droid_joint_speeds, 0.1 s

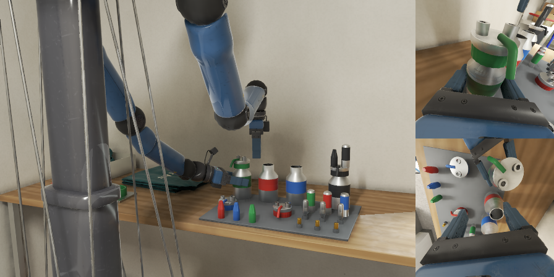R joints -12 33 72 0 -105 79, 615 -106 1035, 0 0 -100, 92 39 0, 80. L joints -11 26 30 111 -38 53, 649 -29 916, 65 -71 -26, -74 -68 1, 71. Torso joints 830. Base. Camera -775 -730 1338, 85 51 -16, 51 -86 -3

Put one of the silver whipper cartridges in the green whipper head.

[0.42, -0.45, 0.50, 0.01, -0.04, -0.69, 0.15, 0.00, 0.00, -0.01, 0.00, 0.00, 0.00, 0.36, 0.000, 0.000, 0.000, 0.00]
